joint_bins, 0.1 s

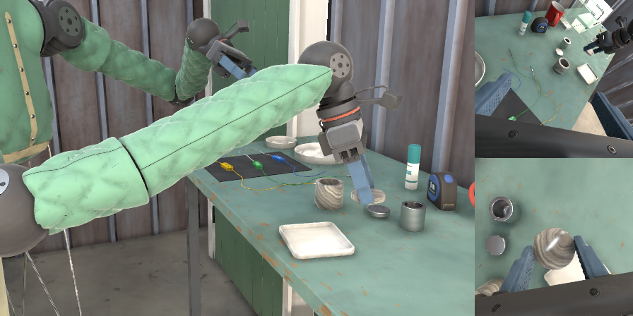R joints 66 18 -57 83 -133 94 42, 952 -8 92, 36 5 -93, 14 -99 1, 54. L joints 15 64 -8 143 48 -61 -124, 631 299 218, 81 -35 -47, -21 -92 32, 110. Torso joints 636. Camera 1069 -800 372, -39 88 -28, 92 40 0

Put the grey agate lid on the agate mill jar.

128 125 126 133 127 131 134 110 128 128 128 128 128 128 128 255 128
